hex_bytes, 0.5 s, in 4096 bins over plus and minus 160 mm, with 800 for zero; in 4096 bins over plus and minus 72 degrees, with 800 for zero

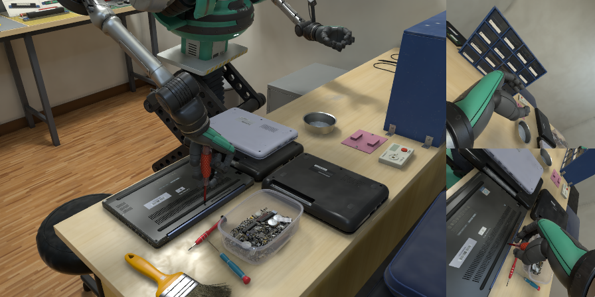R -48 501 703, -13 96 -26, 73 27 63, 9, tips 16 33 124, 24 58 125, 6 56 124, -10 44 56, -22 42 50. L 365 377 1314, -19 2 -98, -98 3 20, 42, tips 15 -18 124, 23 -75 126, 6 -75 125, -10 -40 66, -21 -39 60. Base. Camera 584, -1 51 86, 100 2 0

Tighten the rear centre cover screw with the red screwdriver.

7EB7F080D839894A11FE78008008007F77F27FE7F680A80D8008008008008008008008008008008008008FE800800800800800800800800800800800800800800800800800800
